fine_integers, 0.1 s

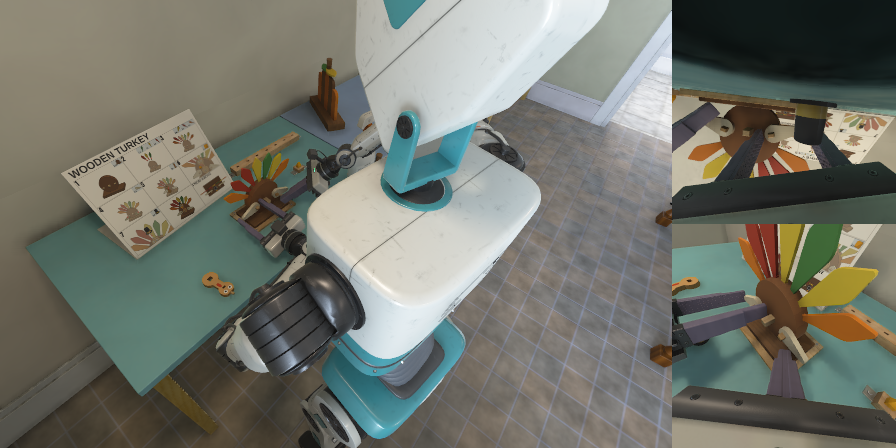R 560 -106 33, 44 58 -68, 80 -60 1, 0. L 549 22 57, 99 11 -12, -14 95 -26, 77. Base. Camera -101 334 820, 45 -48 -75, -66 -74 7
55952,-10591,3298,-23182,-11739,-10143,0,54922,2245,5676,-3208,16647,-1150,7709,0,0,0

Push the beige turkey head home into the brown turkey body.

55376,-10861,1724,-23378,-11796,-9687,5,55056,2287,5575,-3217,16638,-1142,7752,-10,3,1
